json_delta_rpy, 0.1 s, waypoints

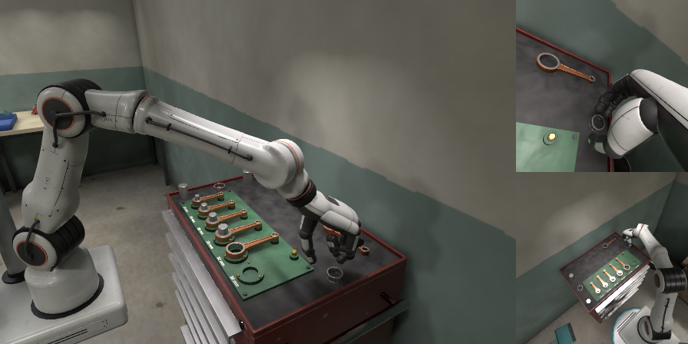R 634 -347 61, -2 0 -100, 95 -32 -2, 46, tips 21 32 177, 33 100 178, 9 100 178, -14 57 94, -30 55 84. Base. Camera 197 -810 562, 44 80 -41, 87 -48 -1

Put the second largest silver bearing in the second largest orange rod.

{"arm": {"position": {"x": 13.8, "y": -20.3, "z": -16.3}, "rotation": {"roll": 0.4, "pitch": -1.0, "yaw": 8.2}, "thumb": {"thumb_x": 0.1, "thumb_y": 0.0, "thumb_z": 0.0}, "ring": {"ring_x": -0.1, "ring_y": 0.5, "ring_z": 0.0}, "little": {"little_x": 0.0, "little_y": 0.0, "little_z": -0.3}}, "base": {"forward": -0.2, "left": 0.0, "turn_left": 0.0}}
